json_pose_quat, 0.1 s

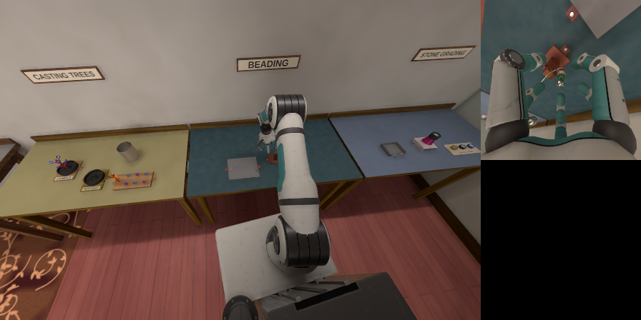R 665 -188 940, -3 -22 -97, 95 -30 4, 71, tips 0 -50 147, 37 -12 147, 24 33 147, -23 32 147, -37 -12 147. Camera 14 168 1799, 56 -14 -81, -24 -97 0
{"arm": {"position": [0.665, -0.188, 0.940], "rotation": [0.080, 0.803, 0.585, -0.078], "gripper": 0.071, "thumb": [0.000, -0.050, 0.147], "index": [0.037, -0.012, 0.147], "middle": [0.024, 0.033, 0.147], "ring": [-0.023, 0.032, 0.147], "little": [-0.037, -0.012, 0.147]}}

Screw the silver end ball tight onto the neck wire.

{"arm": {"position": [0.665, -0.188, 0.941], "rotation": [0.091, 0.780, 0.612, -0.092], "gripper": 0.058, "thumb": [0.000, -0.039, 0.147], "index": [0.032, -0.010, 0.147], "middle": [0.020, 0.028, 0.147], "ring": [-0.020, 0.028, 0.147], "little": [-0.032, -0.011, 0.147]}}
